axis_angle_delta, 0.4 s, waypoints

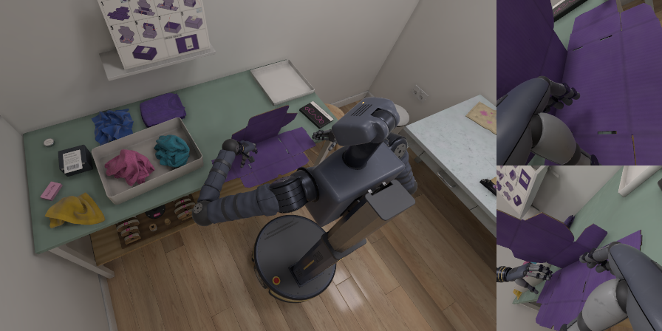R 344 -231 901, -8 100 -2, 99 7 -9, 96, tips 15 -12 123, 21 106 124, 4 106 125, -12 107 122, -28 104 102. L 440 148 858, -5 -6 -100, -41 91 -4, 95, tips 15 8 124, 21 -102 125, 4 -102 126, -13 -102 122, -27 -98 105. Base. Camera -191 564 2001, 44 -29 -85, -47 -88 6

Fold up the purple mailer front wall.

right position: -7.3 1.8 -4.6; rotation: 0.48 0.03 -0.87 7.1; thumb: 0.0 0.0 0.0; index: 0.0 -0.1 0.0; ring: 0.0 0.0 0.0; little: 0.0 0.0 0.0
left position: 0.6 -6.4 -0.3; rotation: 0.08 -0.14 -0.99 20.0; gripper: 9.5; thumb: 0.0 0.3 -0.1; index: 0.0 -0.3 -0.1; middle: 0.0 -0.4 0.0; ring: 0.0 -0.4 0.0; little: 0.0 -0.5 -0.3
base: 0.0 0.0 0.0
